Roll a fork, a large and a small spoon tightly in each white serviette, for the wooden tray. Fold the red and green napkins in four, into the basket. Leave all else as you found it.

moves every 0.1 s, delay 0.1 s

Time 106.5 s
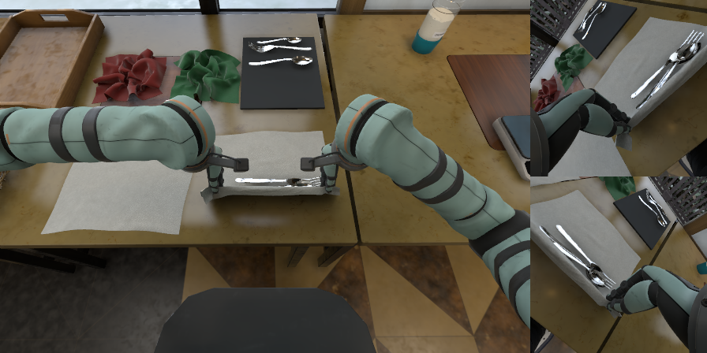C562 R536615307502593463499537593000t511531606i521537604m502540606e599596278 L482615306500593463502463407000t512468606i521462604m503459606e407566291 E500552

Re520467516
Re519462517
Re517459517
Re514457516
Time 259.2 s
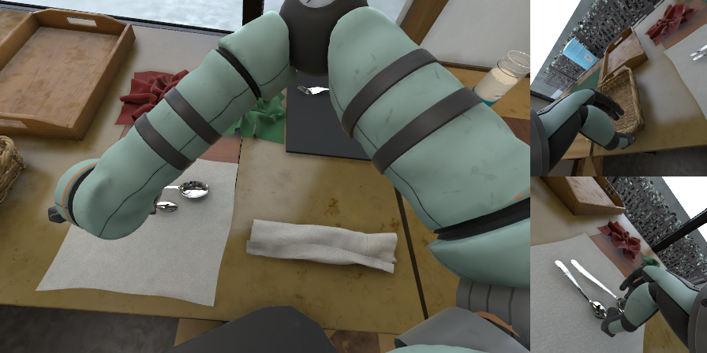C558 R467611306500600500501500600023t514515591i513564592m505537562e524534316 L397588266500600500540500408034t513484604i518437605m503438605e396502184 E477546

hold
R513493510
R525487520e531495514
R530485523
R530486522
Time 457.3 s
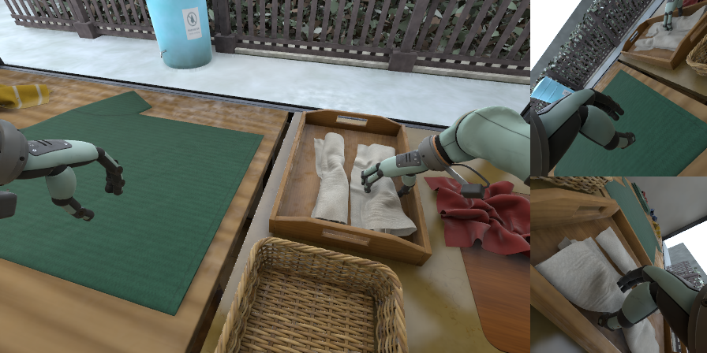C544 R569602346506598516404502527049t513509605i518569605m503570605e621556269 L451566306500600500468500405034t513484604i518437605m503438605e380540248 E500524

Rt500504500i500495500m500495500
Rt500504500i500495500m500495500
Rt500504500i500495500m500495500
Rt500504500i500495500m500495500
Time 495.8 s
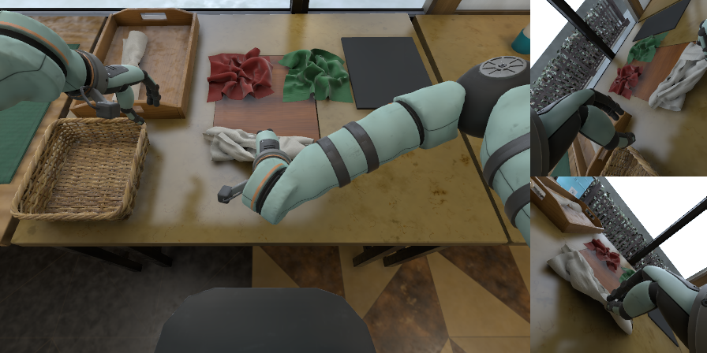C562 R506617323500595531499469595000t513529604i519537604m503536604e575560306 L451592333500600500468500405034t513484604i518437605m503438605e383555268 E500552

R501506484499500500500e505527493
R501506484498500500500e506526491
R500506484497500501500e505527490
R500507485497500501500e505527489
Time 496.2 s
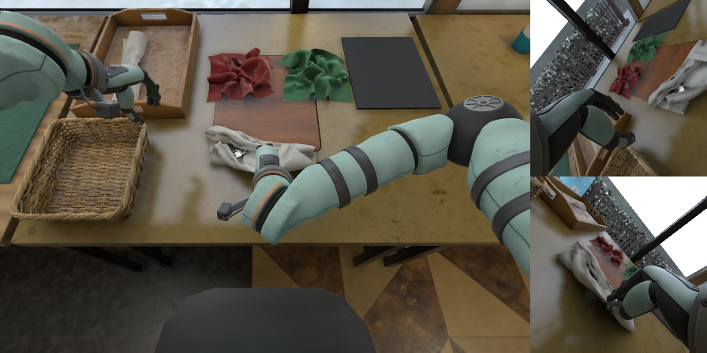C562 R506620316500596528499472596000t513529604i519537604m503536604e577572302 L451592333500600500468500405034t513484604i518437605m503438605e383555268 E500552

R501507485497500500500e504527487
R501506485498500500500e503523487
R501504490499500500500e502514492
hold
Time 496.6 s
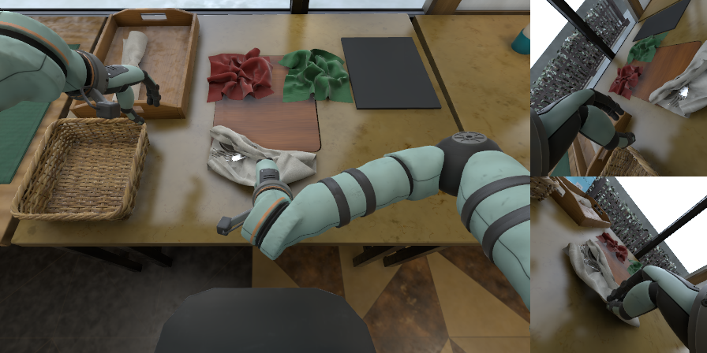C562 R506623311500597525499475597000t513529604i519537604m503536604e578582297 L451592333500600500468500405034t513484604i518437605m503438605e382555268 E500552

hold
R501498499
hold
R501499498
R501503497503500500500e500506497
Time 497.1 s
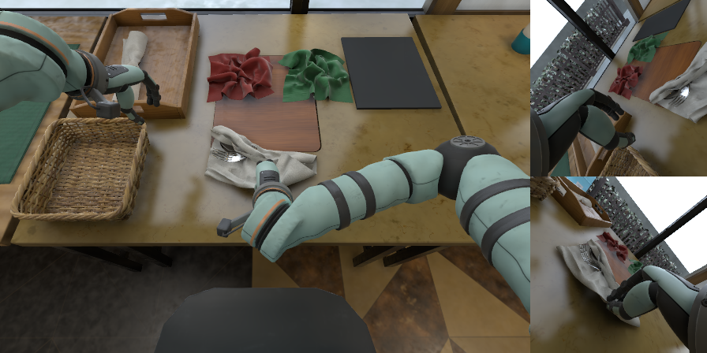C562 R506623311500597524499476597000t513529604i519537604m503536604e578582297 L451592333500600500468500405034t513484604i518437605m503438605e383555268 E500552

R501507495506500500500e500513492
R501509494507500500500e500515490
R500509493507499500500e499514491
R500507495506499500500e500512492
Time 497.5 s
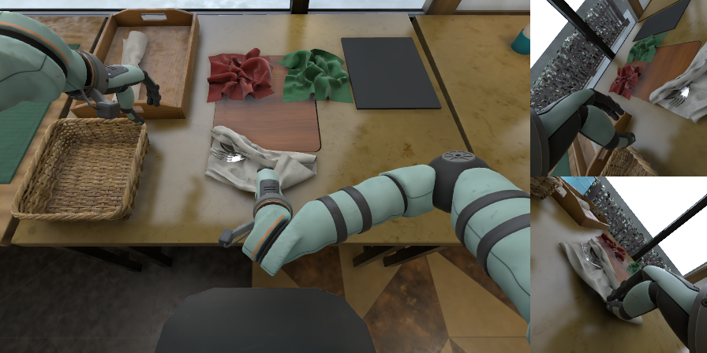C562 R506627309500594534498466594000t513529604i519537604m503536604e578589293 L451592333500600500468500405034t513484604i518437605m503438605e383555268 E500552

R501505497505500500500e500509494
R501504498505500501500e500507495
R501504499504500501500e500506495
R501502499502500500500
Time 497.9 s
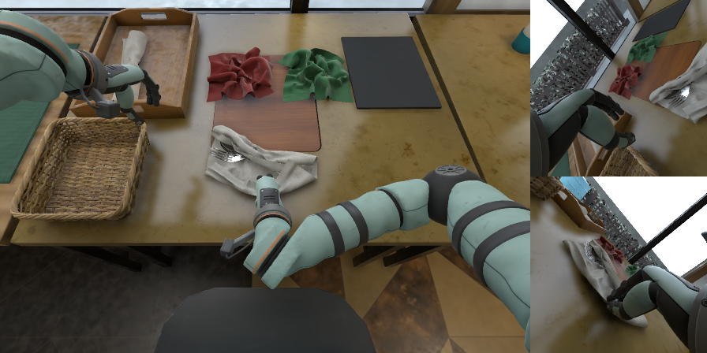C562 R506630309499592540499460592000t513529604i519537604m503536604e578593290 L451592333500600500468500405034t513484604i518437605m503438605e383555268 E500552

hold
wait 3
Rt501509498i498498499m500502500
Rt501502499i499507501m500510501
Rt500496500i499514501m500515501
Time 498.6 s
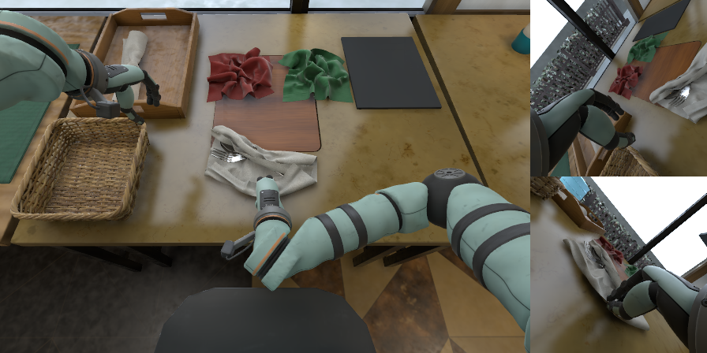C562 R506630309500592540498460591000t512530604i519538604m503537604e578593290 L451592333500600500468500405034t513484604i518437605m503438605e383555268 E500552

Rt501495501i500517502m500514501
Ri499516501m501510501
Ri500507500
Rt500499500i500501499
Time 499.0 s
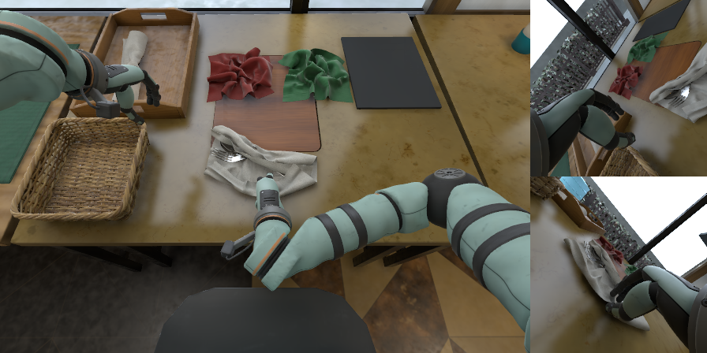C562 R506630309500592540498460592016t513525605i518555606m503553605e578593290 L451592333500600500468500405034t513484604i518437605m503438605e383555268 E500552

Ri500498499
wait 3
R501499498
R501498495499500500500
R500497492498500500500e501508492
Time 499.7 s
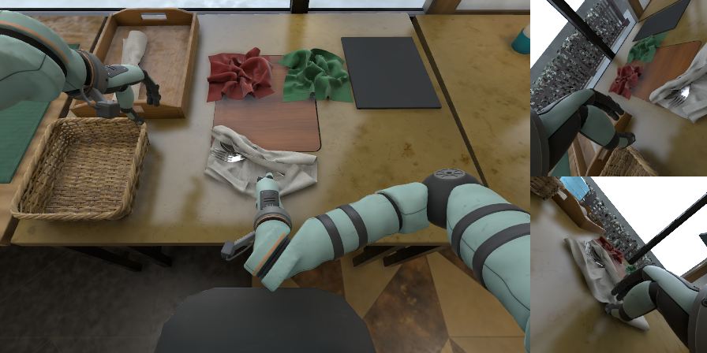C562 R506630308500592540498460592017t513525605i518554605m504554606e578593289 L451592333500600500468500405034t513484604i518437605m503438605e383555268 E500552

R500497491497500500500e502511489
R501497490497500500500e502511490
R501497490498500500500e501510491
R501496491497500500500e501510490
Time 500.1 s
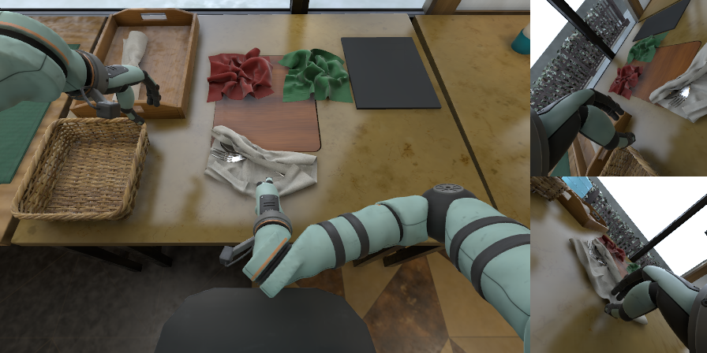C562 R506629304500593536498464593017t513525605i518554605m504554606e579599284 L451592333500600500468500405034t513484604i518437605m503438605e383555268 E500552

R502492493494501500500e502509490
R504489495492500500500e503507491
R505487496492500500500
R507487497492500500500
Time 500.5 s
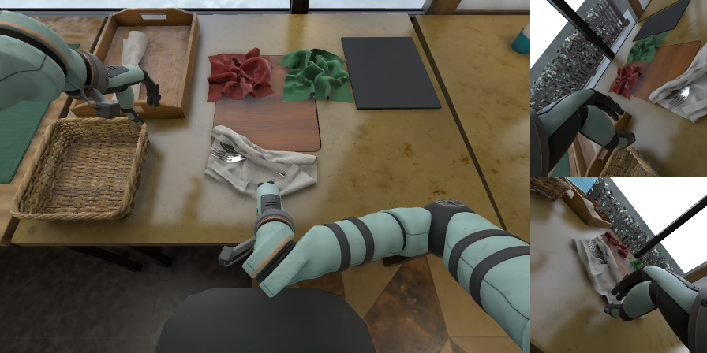C562 R507626301500597525498475597017t513525605i518554605m504554606e580603280 L451592333500600500468500405034t513484604i518437605m503438605e383555268 E500552

R514488504493500500500
R521489512494500500500
R525490516495500500500e527479512
R526490516495500500500e528476512
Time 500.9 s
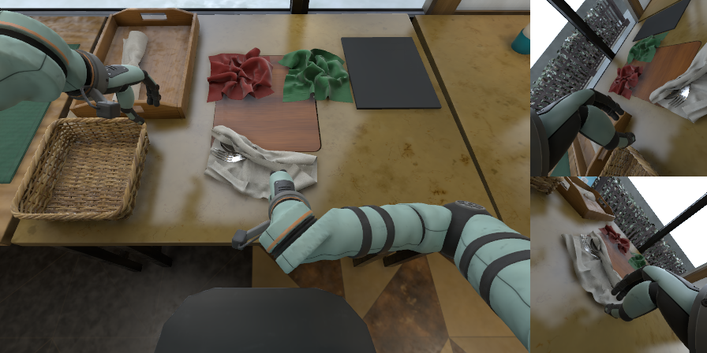C562 R515621306500599515498485599017t513525605i518554605m504554606e588599282 L451592333500600500468500405034t513484604i518437605m503438605e383555268 E500552

R525490516495500500500e528477508
R525490516495500500500e527478506
R525489515494500500500e527478504
R526489515494501500500e525478501
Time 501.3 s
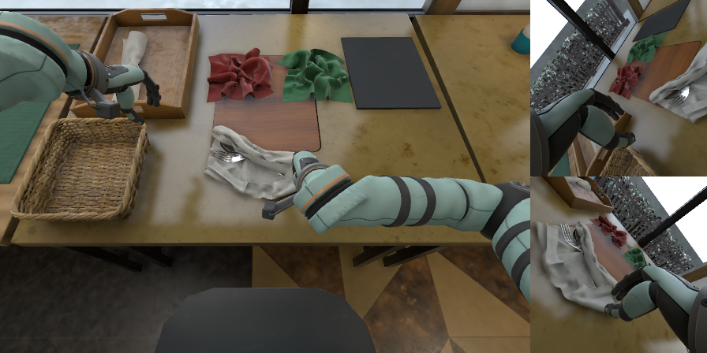C562 R526617313500600507498493600017t513525605i518554605m504554606e600589284 L451592333500600500468500405034t513484604i518437605m503438605e382555268 E500552

R526490516495501500500
R524491515496500500500
R514493509497500500500
hold
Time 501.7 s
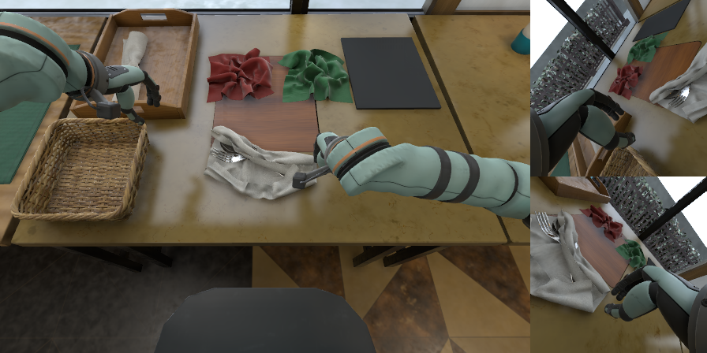C562 R535614319500600500498500600017t513525605i518554605m504554606e608582283 L451592333500600500468500405034t513484604i518437605m503438605e382555268 E500552

hold
hold
hold
L506505497500496500500
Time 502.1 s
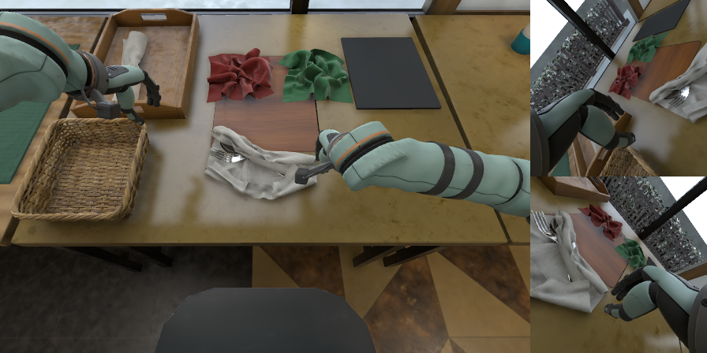C562 R535614319500600500499500600017t513525605i518554605m504554606e608581284 L451593333500600500468500405034t513484604i518437605m503438605e382555268 E500552

R501499499 L512512495500492500500
R501499499 L515514494500491500500
L515514494500491500500
L514514494501491501500
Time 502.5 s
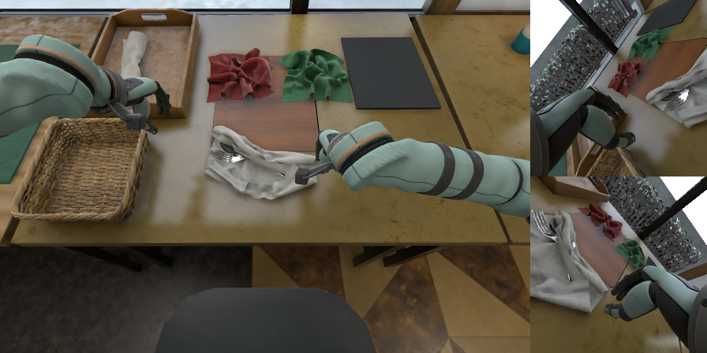C562 R535614319500600500499500600017t513525605i518554605m504554606e608582283 L456599331500600500480500402034t513484604i518437605m503438605e386560272 E500552

L514514494501491501500
L514515494500491500500
L514515494500491500500
L514514494500492500500
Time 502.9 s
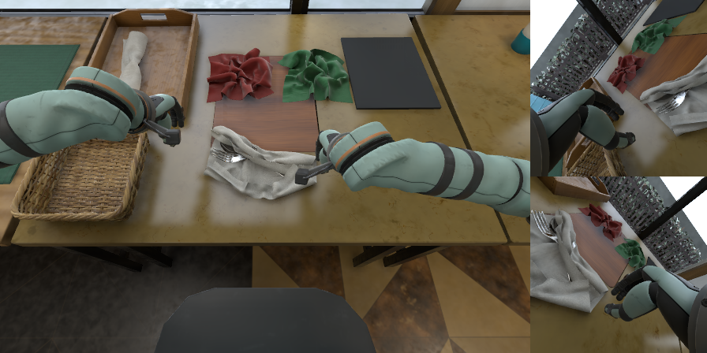C562 R535614319500600500499500600017t513525605i518554605m504554606e608582283 L462606329500600500494500400034t513484604i518437605m503438605e392567277 E500552

L513513494500492500500
L508507496
L503501498
hold
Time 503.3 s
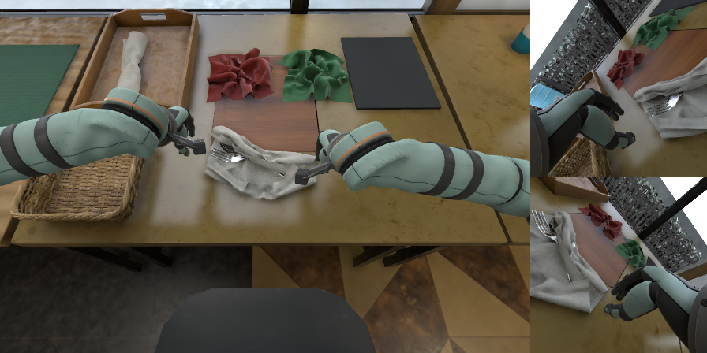C562 R535614319500600500499500600017t513525605i518554605m504554606e608582283 L466610328500600500501500400034t513484604i518437605m503438605e395571279 E500552

hold
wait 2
L501499500
hold
hold
